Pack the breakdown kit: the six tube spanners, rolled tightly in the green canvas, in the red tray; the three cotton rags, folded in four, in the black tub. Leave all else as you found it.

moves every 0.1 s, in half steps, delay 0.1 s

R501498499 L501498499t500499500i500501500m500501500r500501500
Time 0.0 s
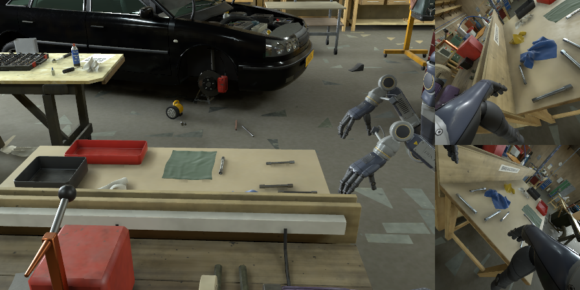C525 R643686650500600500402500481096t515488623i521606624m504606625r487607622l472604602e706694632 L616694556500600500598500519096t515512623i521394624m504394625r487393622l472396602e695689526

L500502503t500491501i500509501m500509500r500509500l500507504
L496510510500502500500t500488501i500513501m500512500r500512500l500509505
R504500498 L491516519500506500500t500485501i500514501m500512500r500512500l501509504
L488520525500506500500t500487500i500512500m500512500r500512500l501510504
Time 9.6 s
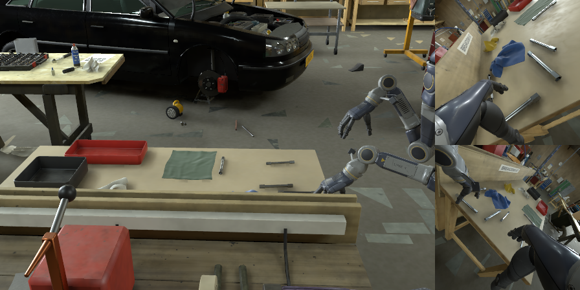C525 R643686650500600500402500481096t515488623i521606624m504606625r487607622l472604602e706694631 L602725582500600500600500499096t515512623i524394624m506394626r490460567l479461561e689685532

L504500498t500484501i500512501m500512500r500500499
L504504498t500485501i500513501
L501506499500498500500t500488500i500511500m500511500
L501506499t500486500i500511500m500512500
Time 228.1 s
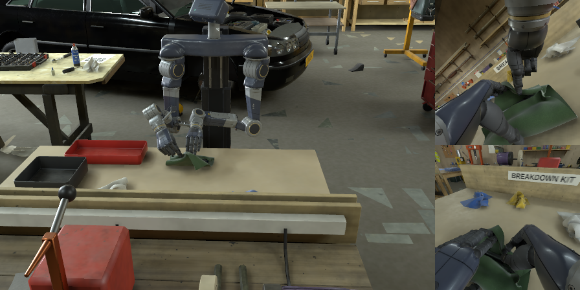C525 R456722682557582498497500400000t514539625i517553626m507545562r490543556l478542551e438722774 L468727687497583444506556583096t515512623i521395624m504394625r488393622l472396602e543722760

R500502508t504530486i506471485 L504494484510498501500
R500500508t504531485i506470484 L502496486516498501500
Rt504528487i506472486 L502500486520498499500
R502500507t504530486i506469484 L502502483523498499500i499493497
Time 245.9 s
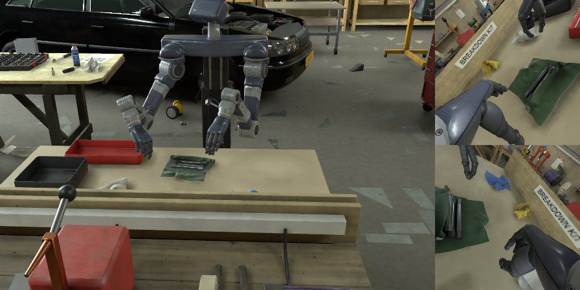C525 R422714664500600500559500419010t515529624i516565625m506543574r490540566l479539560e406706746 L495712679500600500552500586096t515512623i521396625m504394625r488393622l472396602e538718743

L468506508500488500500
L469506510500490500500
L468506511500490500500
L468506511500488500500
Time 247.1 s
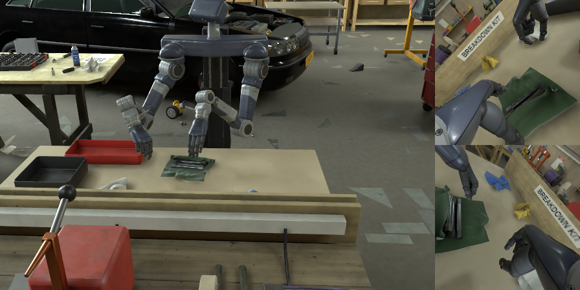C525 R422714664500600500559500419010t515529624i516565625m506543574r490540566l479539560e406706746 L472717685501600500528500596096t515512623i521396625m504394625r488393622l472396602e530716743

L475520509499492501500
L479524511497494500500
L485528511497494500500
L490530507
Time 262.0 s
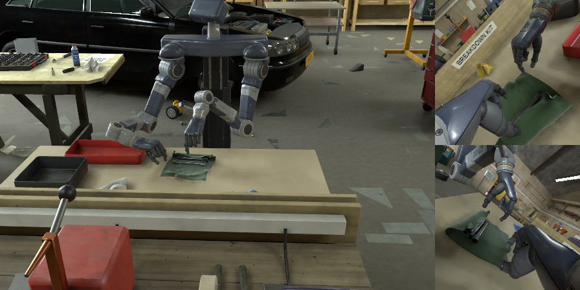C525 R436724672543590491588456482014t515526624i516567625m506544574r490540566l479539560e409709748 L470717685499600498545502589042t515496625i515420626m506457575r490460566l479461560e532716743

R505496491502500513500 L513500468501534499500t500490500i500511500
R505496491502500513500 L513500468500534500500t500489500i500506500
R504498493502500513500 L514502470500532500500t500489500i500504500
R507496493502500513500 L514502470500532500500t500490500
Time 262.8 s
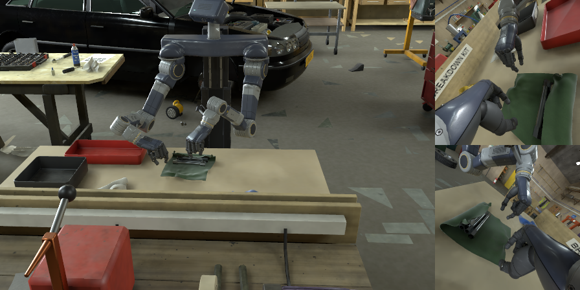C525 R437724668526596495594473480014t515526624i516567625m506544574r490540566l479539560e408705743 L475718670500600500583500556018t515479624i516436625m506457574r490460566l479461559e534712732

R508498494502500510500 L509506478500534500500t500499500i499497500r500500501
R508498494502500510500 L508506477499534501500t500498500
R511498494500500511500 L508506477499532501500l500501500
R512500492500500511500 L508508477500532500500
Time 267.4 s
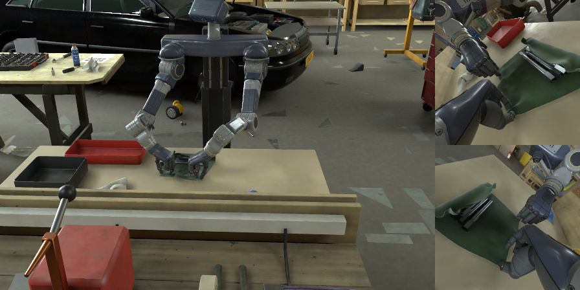C525 R442733663499600500598501479014t515526624i516567625m506544574r490540566l479539560e410703738 L478734654500600499598500479000t515464625i517448626m506456574r490460567l478461560e534696713

L496504504t500495500i501505499
L496504504t500493500
Lt501492498i501507498r500500499
Lt502480492i503518492m500500497r500500497l501499498
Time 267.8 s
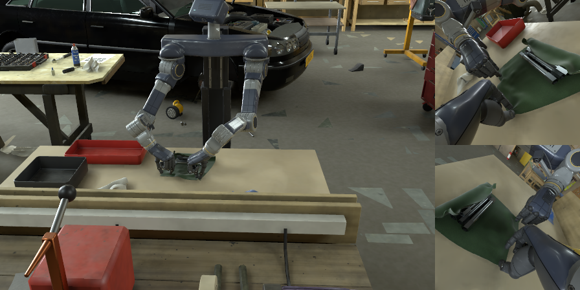C525 R442733663499600500598501479014t515526624i516567625m506544574r490540566l479539560e410703738 L477734654500600499598500479000t515464626i517449626m506456574r490460567l478461560e533696713

L502504504t503470487i505528486
Lt504467485i506530484m500500497r500500497l501499497
Li506529484m500500497r500500497
Lm500500497r500500497l500500498
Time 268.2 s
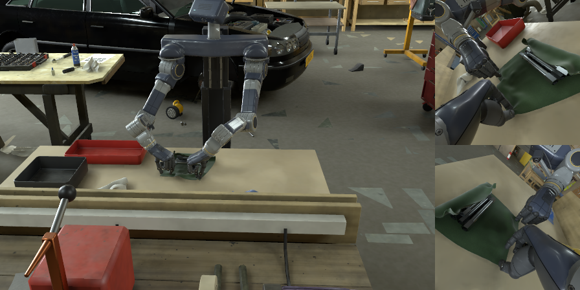C525 R442733663499600500598501479014t515526624i516567625m506544574r490540566l479539560e410703738 L477734654500600499598500479000t514463625i517451625m506456570r490460563l479460557e533696713

Lm500500497r500500497l500500498
L501502501m501500497r500500497l500500498
Lm501500497l500499498
Lm500500497r500499497l500499498
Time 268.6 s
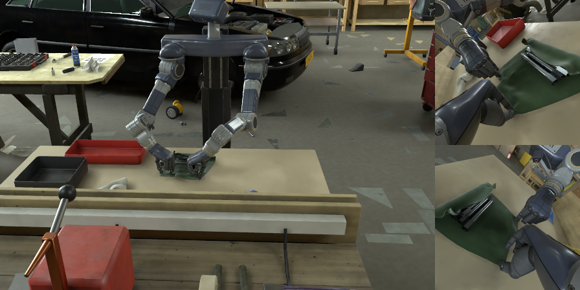C525 R442733663499600500598501479014t515526624i516567625m506544574r490540566l479539560e410703738 L477734654500600499598500479000t514463625i517451625m507456566r490460559l479460554e533696713

Lm500500497l500499498
Ll500499498
R501500501 Lm500499498r500499499l500499498
R501502501
R501502501 Lr499499499
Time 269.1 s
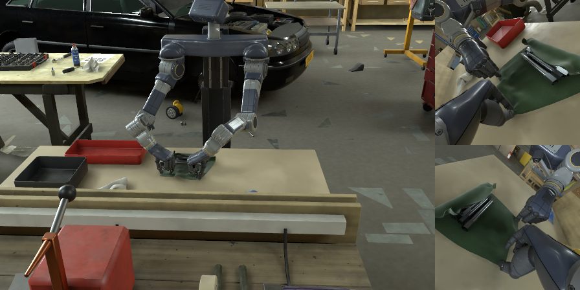C525 R442734663499600500598501479014t515526624i516567625m506544574r490540566l479539560e410703738 L477734654500600499598500479000t514463625i517451625m507455563r490459557l478458551e533696713

R501502501 Lr499499499
R501502501 Lr499499499
R501502501
R501502501 Lr500499500
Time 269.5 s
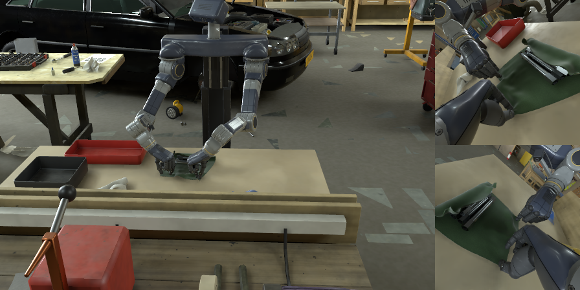C525 R442734663499600500598501479014t515526624i516567625m506544574r490540566l479539560e410703738 L477734654500600499598500479000t514463625i517451625m506455563r490458556l478458551e533696713

hold
Ri499500500
hold
Ri499501500
Rt500505500i500497500
R503502503t501513497i502489497m500500497r500501498l500500498
R507502501t502522493i503480493r500500497
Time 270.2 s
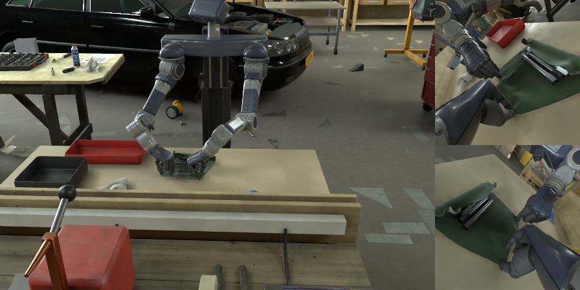C525 R442734663499600500598501479008t515531624i516564624m506543573r490540566l479539559e410703738 L477734654500600499598500479000t514463625i517451625m506455563r490457556l478458551e533696713

R508502500t503526490i504476491m500500497r500500497l501500497
R508500500t502518493i503484494m500500497r500500497
R507500501i502485494m500500497r500500497l501501497
R507504501t501517493i501484493m501500497r500500497
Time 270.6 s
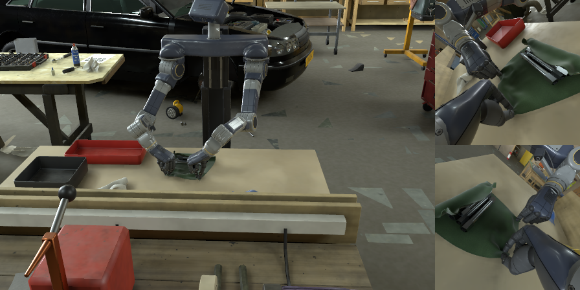C525 R443735663499600500598501479000t517540621i519554622m506544569r490540562l479539556e410703738 L477734654500600499598500479000t514463625i517451625m506455563r490457556l478458551e533696713

R508504500t501518492i501483492m501500497r500500497l500500498
R508504500t501519492i501482492m500500497r500501497l500500498
R508504500t501519492m500500497l500500498
R507502501t502520492m500500497r500501498l500501498
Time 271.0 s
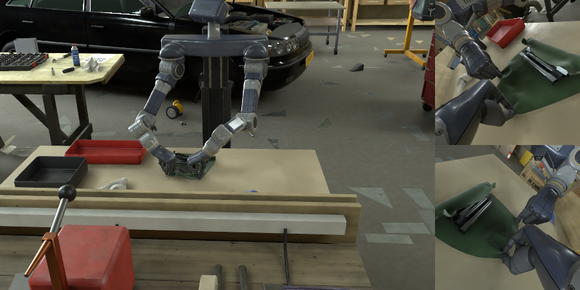C525 R445735662500600500598500479000t518540622i521554623m506544565r490541558l479540553e411703737 L477734654500600499598500479000t514463625i517451625m506455563r490457556l478458551e533696713

R504504501i499482491m500501498
Rt500521491r499501499l500501499
Ri499481491m500501499r499501499
R501502501l500501499
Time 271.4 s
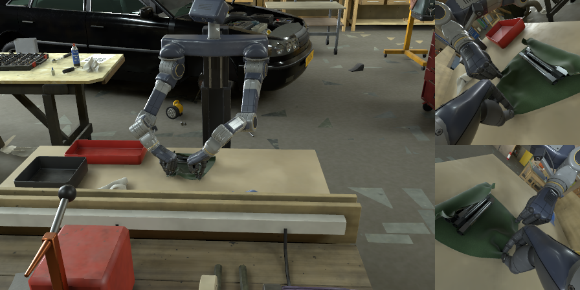C525 R445735662500600500598500479000t515541622i518555623m506545563r490542557l478541552e411703737 L477734654500600499598500479000t513463625i517451625m506455563r490457556l478458551e533696713

Rr500501499
Rt503522490i503480490
hold
Lt509470486
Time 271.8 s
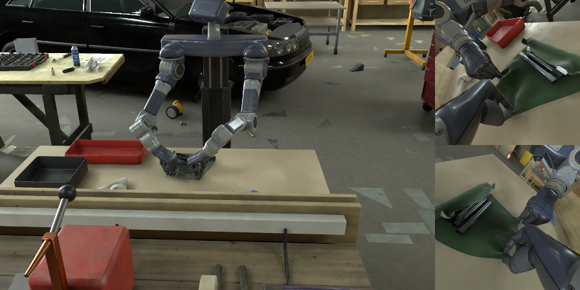C525 R446735662499600500598501479000t514541622i516554623m507545562r490543556l478542551e411703737 L477734654500600499598500479000t509460624i518453624m506455563r490457556l478458551e533696713

Rr500501500
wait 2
R502496504496500502500 L502494504496500502500
R503488506490500502500 L500486506490500502500
R503476508485500502500 L502476510485498505500
R505466510479500502500 L502468513480498506500
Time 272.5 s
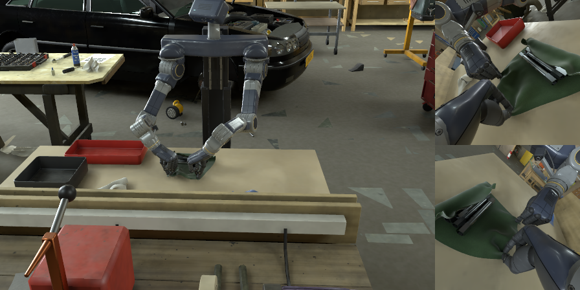C525 R446733662499600495598500479000t514541622i516554623m507545562r490543556l478542551e411705740 L477733655499600495598500479000t509459624i518454624m506455563r490457556l478458551e535700716

R506464514478500504500 L504466517479500505500
R506468517479500505500 L504468517479500502500
R506472520478500507500 L504472520478500504500t509485493i503511493
R507474522476498505500 L504474522476500505500i502511493
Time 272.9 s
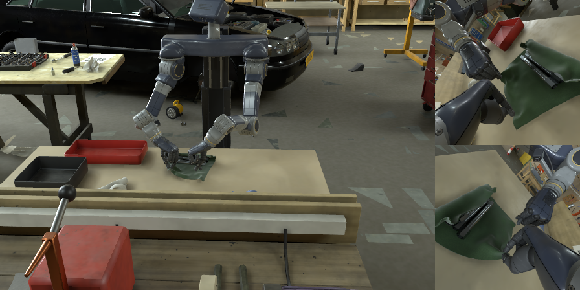C525 R447726665495598479598500479000t514541622i516554623m507545562r490543556l478542551e412709746 L477726657496598478598500480000t509447619i520466618m506455562r490457556l478458551e537706722

R507474525476498505500 L507476525476500505500
R507474528476500505500 L507476528476500505500t507498500i499497501m500501502r500500501l501501501
R507476531473500505500 L508476529476500505500t507498501i499497502m500501503r500501502l501501502
R508478532476500505500 L507478531476500505500t507499501i499497502
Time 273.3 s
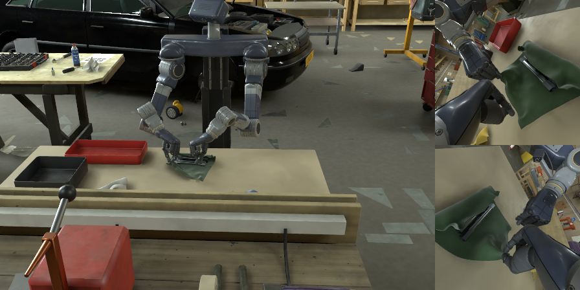C525 R448720669492592461598500479000t514541622i516555623m507545562r490543556l478542551e416715756 L478720662492592461598500480000t509449620i519463620m506455563r490457557l478459551e540712731

R508480532479500505500 L508480532476500505500t508491498i502504497m500499498r500499498l500499499
R508484532479500505500 L507482534479500505500t506509505i499487503m500500501r500500501l500500501
R507486534480500504500 L508486535483500504500m500501505r500501504l501501503
R508488535483500504500 L508488535483500504500t506504503i500491503l501502504
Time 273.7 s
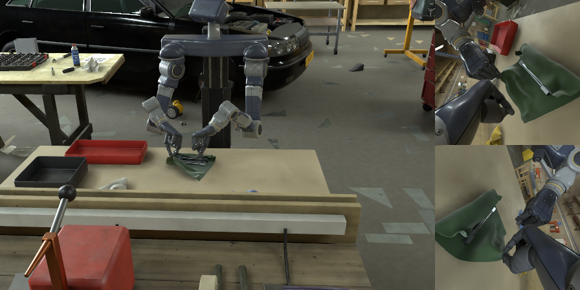C525 R449716676489583446598500479000t514541622i516555623m507545562r490543556l478542551e425720766 L479716668488583446598501480000t508451622i519461619m506455564r490458558l478459552e543717740

R508490535486500503500 L508490535483500504500t506503502
R510490536486500503500 L508490535485500502500
R508492535486500503500 L508492535486500503500t505503502i501493503m500501501r500500499
R507492534487500505500 L507492534486500503500l500500499
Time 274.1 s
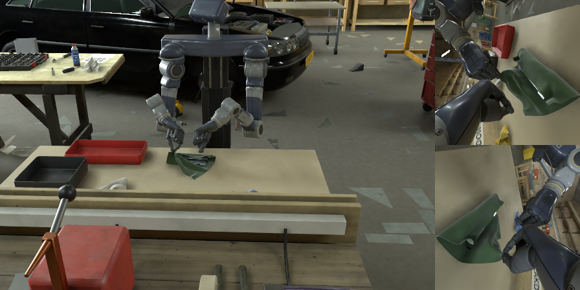C525 R451713683487576436598500479000t514541622i516555623m507545562r490543556l478542551e438722776 L481713675487576436598500480000t508451623i519460619m506455567r490459561l479460556e546720750

R505494527489500503500 L507494525490500502500t504503501
R505496518493500502500 L505496518493500502500i501494503
R502498510 L502500510
Lt502503501i501494503
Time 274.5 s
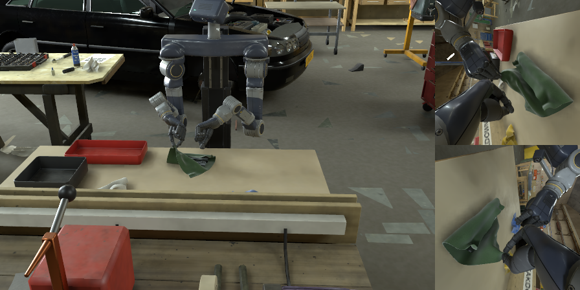C525 R452712687486571431598500480000t514541622i516555623m507545562r490543556l478542551e447722781 L482712680485571431598501480000t509451623i520458620m506456567r490459560l478460555e547722756

Li501494503
R501500501
Li502495502
Lt502503501
Lt500503501i501494502
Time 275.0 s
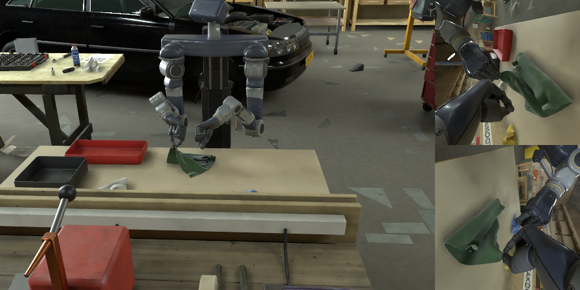C525 R452712687485571431598500479000t514541622i516555623m507545562r490543556l478542551e447722781 L482712680485571431598501480000t509452623i521455621m506456567r490459560l478460555e547722756

Lt499511503i501489504m500500504
Lt498525503i502472506m499497527r500500501l500500501
Lt501541502i504457503m498475550r500501503l501500502
Lt502544498i503458499m500441549r500501505l501501502
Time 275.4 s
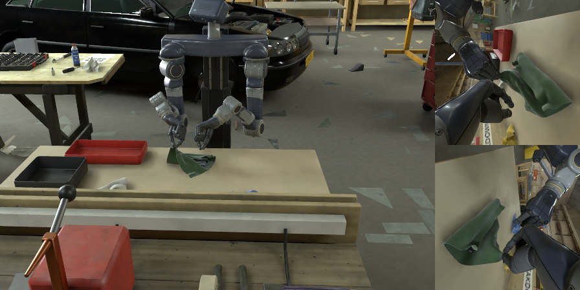C525 R452712687485571431598500479000t514541622i516555623m507545562r490543556l478542551e447722781 L482712680485571431598501480008t508469626i523434627m506457586r490459561l478460555e547722756

Lt505535496m501443528l501501503
Lt504520496i500486498l500500502
Li499495499m501487499r500500501l500500502
Lt502503499i499497499
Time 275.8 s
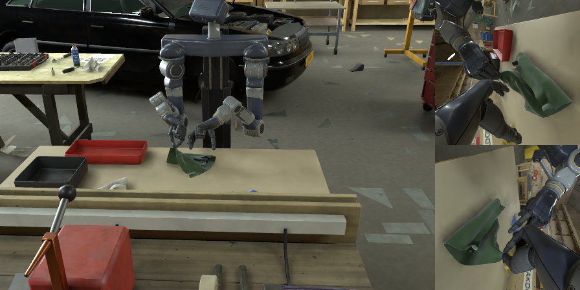C525 R452712687485571431598500479000t514541622i516555623m507545562r490543556l478542551e447722781 L482712680485571431598501480096t513511623i526397625m506397626r490460565l479461558e547722756

Lt501501500i499497499l500500501
R500500500 L501498499t501488502i499508500m500508500
R498502493503500500500 L500500492504500498500t500483502i499515501m500513501
R496502483507500498500 L499500483508500497500t501485501i499514501m500513501
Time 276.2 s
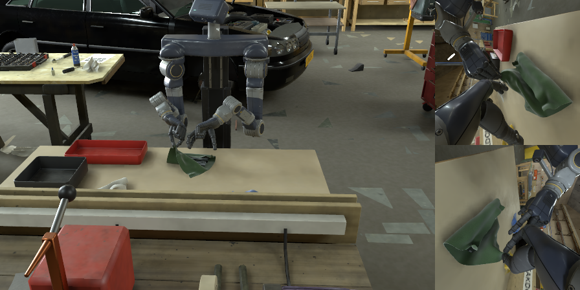C525 R451713687485571431598500479000t514541622i516555623m507545562r490543556l478542551e445722780 L482712680485571431598501480090t514506624i524402625m506399625r490460566l479461559e547721755

R495504473511500497500 L499500475511500497500t501490500i500512500m500512500
R495506470511500497500 L499500469514500497500t501490500i500512500m500511500
R493506472513500498500 L499500469517500496500t500487500i500511500m500512500
R495504473514500497500e435486459 L500502470517500496500t500489500i500512500m500512500
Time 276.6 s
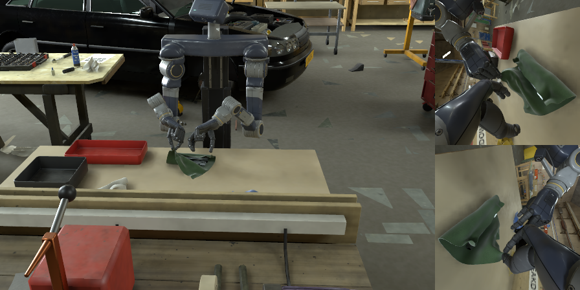C525 R450714681487577438598500479000t514541622i516555623m507545562r490543556l478542551e432721772 L481713674487578439598500480057t515490625i524419625m506415626r490460566l479461559e544719744

R496506472514500497500e442484460 L500502470515500498500t500491500i500511500m500512500
R493508472514500497500e453484462 L497504470514502497500t500491500i500506500
R495510473514500497500e460484461 L499506472517502496500t500497500i500504500m500506500
R495512473515500495500 L499506472520500496500t500496500m500504500
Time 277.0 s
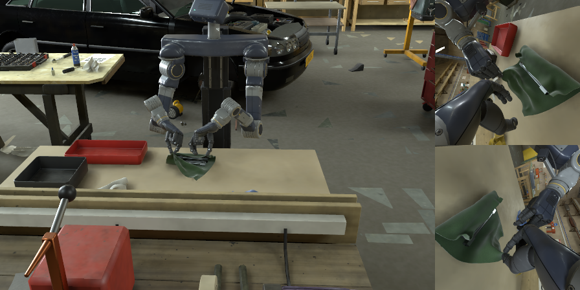C525 R449716675489584447598500479000t514541622i516555623m507545562r490543556l478542551e421718763 L481714667489585449598500479033t515477625i524430626m506428626r490460566l479461559e542714735

R495514473518500495500 L499508475521500495500t500496499i500504499m500504499
R495516476520500496500 L498510476521500495500t500498500i500501500m500501500
R496516478521500495500 L498512476521500495500
R496516478521500495500 L499512477521500495500i500499500
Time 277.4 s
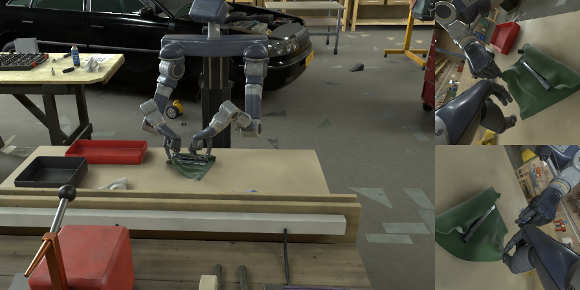C525 R448720670492591460598500479000t514541622i516555623m507545562r490543556l478542551e414713754 L481717662493593463598500479027t515474624i524433625m506432625r490460566l479461559e540709726

R496516480521500495500 L499512480520498496500
R498518482521500495500 L499512483520498496500
R496518483520500496500 L499514483520500496500
R495520485520500496500 L499514483520500496500
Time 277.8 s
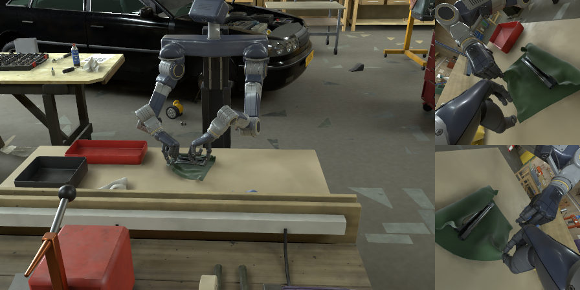C525 R447725665495597476598499479000t514541622i516555623m507545562r490543556l478542551e411708746 L480720657496598479598499479028t515475625i524432625m506432626r490460566l479461559e538703719

R497522486520500496500 L499516486520500496500
R495524487520500496500 L500516489517500496500
R495522490520500496500 L500514492514500497500
R497518494517500496500 L500512494513500498500
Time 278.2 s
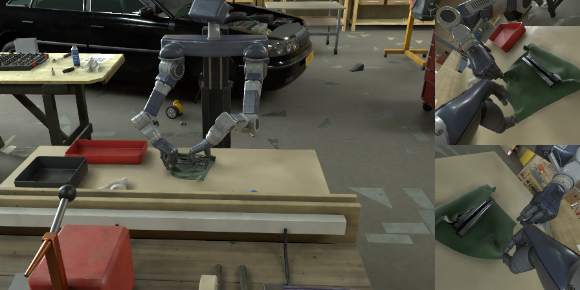C525 R445730663498600491598500479000t514541622i516555623m507545562r490543556l478542551e410704739 L480724654499600493598499479028t515475625i524432625m506432626r490460566l479461559e535697714

R500512497511500497500 L500508497510500498500
R499508499507500498500 L501504499507500498500
hold
hold
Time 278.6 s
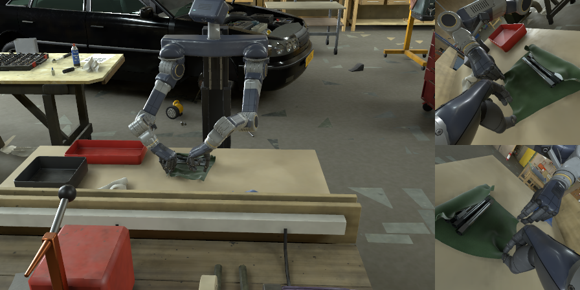C525 R445733662500600499598500479000t514541622i516555623m507545562r490543556l478542551e410703737 L480726654501600500598500479028t515475625i524432625m506432626r490460566l479461559e534695711

hold
L502506504
L499512504
L499518504
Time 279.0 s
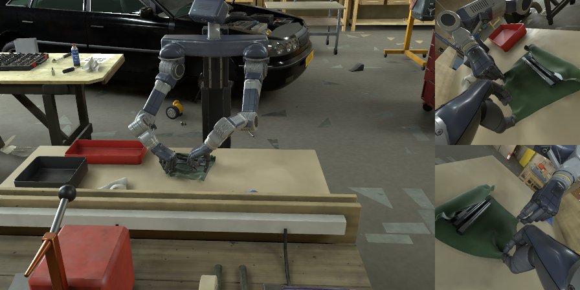C525 R445733662500600499598500479000t514541622i516555623m507545562r490543556l478542551e410703737 L479727654500600500598500479028t515475625i524432625m506432626r490460566l479461559e534695712

L499520507499500501500
L500522506
L500518503
L500514503
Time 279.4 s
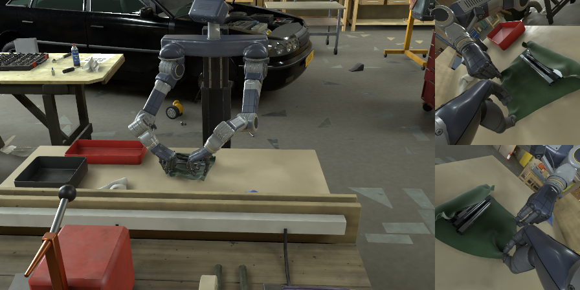C525 R445733662500600499598500479000t514541622i516555623m507545562r490543556l478542551e410703737 L479732654500600499598500479028t515475625i524432625m506432626r490460566l479461559e535697713

L502508504
L503504503
hold
hold
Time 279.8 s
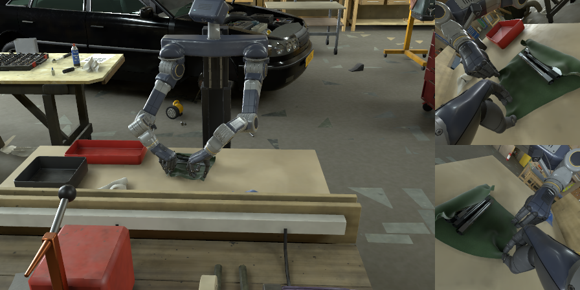C525 R445733662500600499598500479000t514541622i516555623m507545562r490543556l478542551e410703737 L479733655500600499598500479028t515475625i524432625m506432626r490460566l479461559e535697714

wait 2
L501500501
L501502501
L500504503
hold
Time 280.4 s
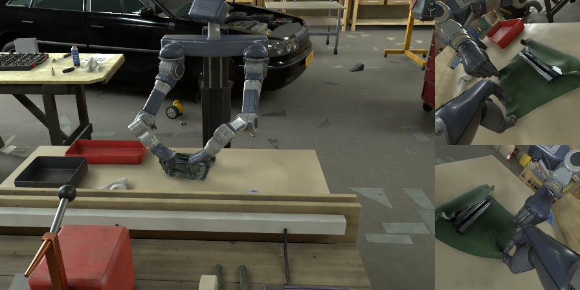C525 R445733662500600499598500479000t514541622i516555623m507545562r490543556l478542551e410703737 L479734655500600499598500479028t515475625i524432625m506432626r490460566l479461559e535697714

L503502503
L503504503
hold
L501506501t500500499
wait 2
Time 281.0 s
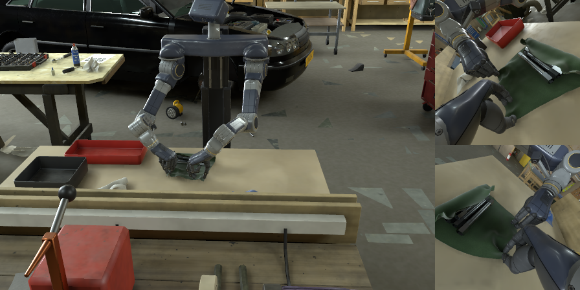C525 R445733662500600499598500479000t514541622i516555623m507545562r490543556l478542551e410703737 L479734654500600499598500479027t515475624i524432625m506432625r490460566l479461559e535697714

hold
L503504503
L502504504t500497500i500504500m500505500
L499504504
L496504504i500504500m500505500
L496504504t500497500i500504500m500505500
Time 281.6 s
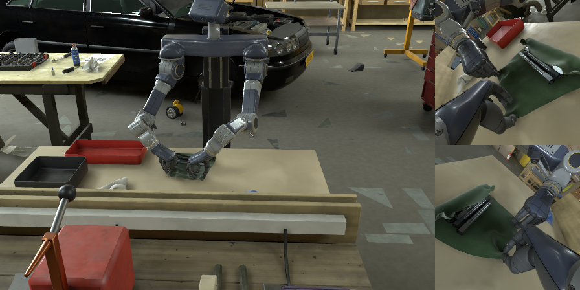C525 R445733662500600499598500479000t514541622i516555623m507545562r490543556l478542551e410703737 L478734655500600499598500479021t515473624i524436625m506437625r490460566l479461559e534697714

L496504504i500504500
L496504504t500497500i500504500m500505500
L493504505t500496500i500504500m500505500
L493504505i500504500
